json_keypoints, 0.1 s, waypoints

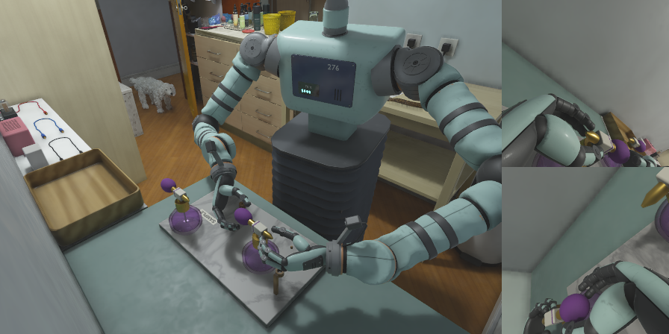R 521 19 123, 22 98 1, 70 -15 -70, 43, tips 13 11 104, 21 67 105, 6 67 106. L 538 109 124, -21 -98 6, -95 22 21, 22, tips 12 -23 105, 20 -57 105, 5 -59 105. Base. Camera 897 349 591, -65 -51 -57, -59 81 -4
{"right": {"points": [494.7, -98.1, 122.0, 499.1, 23.6, 145.5, 543.0, 14.3, 101.3], "thumb": [12.7, 11.5, 104.2], "index": [20.8, 67.0, 104.9], "middle": [5.5, 67.1, 105.8]}, "left": {"points": [563.4, 226.5, 116.7, 517.8, 114.1, 128.0, 557.9, 104.8, 119.4], "thumb": [12.4, -22.8, 104.6], "index": [19.7, -56.5, 105.0], "middle": [5.2, -58.5, 104.9]}, "base": [0.0, 0.0, 0.000]}

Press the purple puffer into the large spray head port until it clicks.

{"right": {"points": [494.9, -98.0, 122.0, 499.5, 23.7, 145.3, 543.0, 14.4, 101.4], "thumb": [13.1, 11.7, 104.2], "index": [20.7, 66.8, 105.8], "middle": [5.5, 67.3, 105.8]}, "left": {"points": [563.0, 225.9, 116.9, 518.4, 113.1, 127.8, 557.3, 104.3, 119.4], "thumb": [12.1, -22.2, 105.0], "index": [19.6, -56.5, 104.9], "middle": [5.1, -56.1, 105.1]}, "base": [-0.2, -0.1, 0.000]}
